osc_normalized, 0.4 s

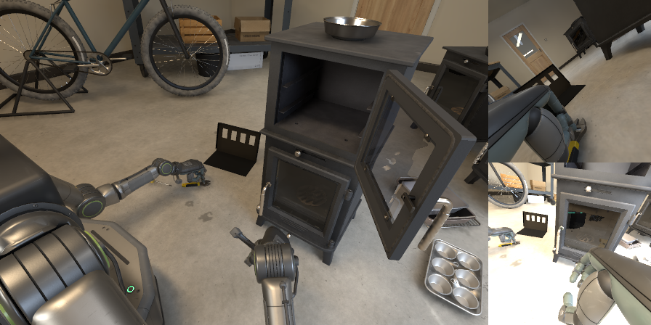R 459 -351 263, 0 43 -90, 100 0 0, 11, tips 21 35 128, 21 76 130, 8 52 89, -12 48 78, -26 46 71. L 795 192 30, 36 -10 -93, -89 24 -38, 0, tips 25 -52 95, 21 -56 148, 7 -52 89, -12 -48 78, -27 -46 71. Camera 55 -580 921, 66 46 -59, 59 -81 3

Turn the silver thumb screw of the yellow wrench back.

[0.000, 0.000, 0.000, 0.000, 0.000, 0.000, 0.81, 0.000, 0.000, 0.000, 0.000, 0.000, 0.000, 0.000, 0.000, 0.000, 0.000, 0.000, 0.000, 0.000, 0.000, 0.000, 0.012, -0.009, 0.028, 0.000, 0.000, 0.000, 1.00, 0.000, 0.000, 0.000, 0.000, 0.000, 0.000, 0.000, 0.000, 0.000, 0.000, 0.000, 0.000, 0.000, 0.000, 0.000]
